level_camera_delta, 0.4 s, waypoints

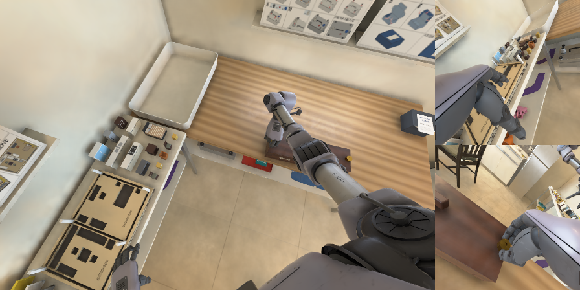R 285 839 371, 0 100 0, -23 0 -97, 20, tips 14 29 124, 22 65 125, 5 62 124, -11 40 65, -27 38 58. L -265 730 -144, -7 99 11, 51 12 -85, 96, tips 15 12 123, 26 -105 124, 5 -106 125, -16 -106 122, -40 -102 103. Base. Head -31 68. Camera 1731, 0 92 38, 100 0 0

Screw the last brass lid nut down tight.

R501501500500590500484t503516496i499492498m500495499r500500496l500500496 L500500500 B500500500 E501500
